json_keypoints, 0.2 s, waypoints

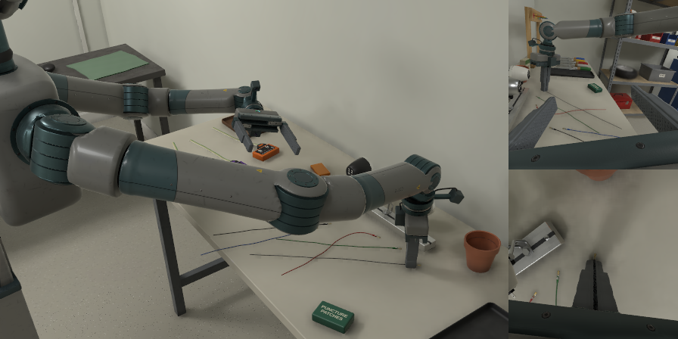R 721 -534 13, 6 6 -100, -74 -67 -8, 2. L 638 -127 200, -34 -93 -15, -91 29 30, 128. Camera -169 -1181 912, 50 71 -50, 79 -61 -7
{"right": {"points": [713.9, -540.5, 132.9, 729.4, -526.3, 14.3, 713.0, -541.0, 12.4]}, "left": {"points": [679.3, -15.5, 217.3, 571.2, -105.9, 222.3, 705.7, -148.2, 177.5]}}

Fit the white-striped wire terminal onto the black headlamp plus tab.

{"right": {"points": [713.4, -538.8, 136.6, 728.3, -525.4, 17.9, 713.3, -538.8, 16.2]}, "left": {"points": [679.4, -15.6, 217.3, 571.2, -105.9, 222.3, 705.8, -148.2, 177.5]}}
